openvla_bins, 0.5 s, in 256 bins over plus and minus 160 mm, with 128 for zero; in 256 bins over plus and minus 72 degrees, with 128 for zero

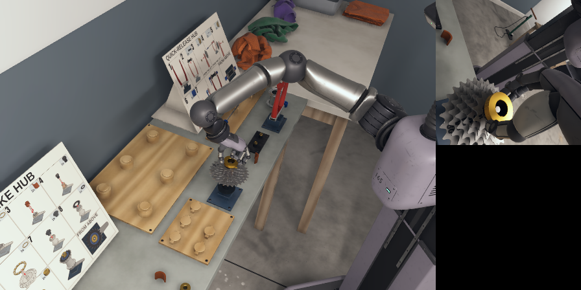R 40 45 1245, -10 75 65, 99 1 15, 36, tips 13 13 104, 20 61 105, 5 61 105, -8 37 46. Base. Camera 1816, 10 -75 -66

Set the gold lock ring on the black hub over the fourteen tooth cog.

128 131 129 128 128 128 64 128 128 128 128 128 128 128 128 128 128 128 128 128 128 128
